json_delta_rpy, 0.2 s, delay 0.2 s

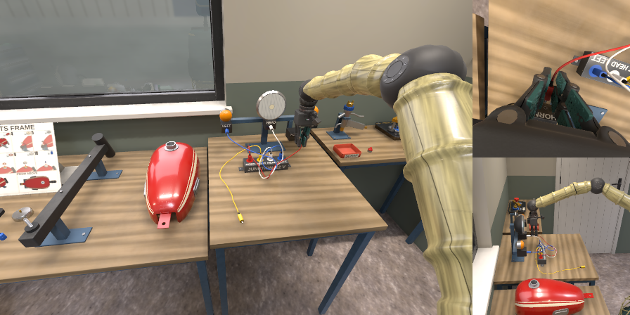R 978 -276 102, -4 0 -100, -14 99 1, 13. Camera 138 1 592, 82 2 -57, 2 -100 0

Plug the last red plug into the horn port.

{"arm": {"position": {"x": 4.1, "y": 3.0, "z": -1.7}, "rotation": {"roll": -0.2, "pitch": 0.3, "yaw": 0.0}, "grip": 0.00}}
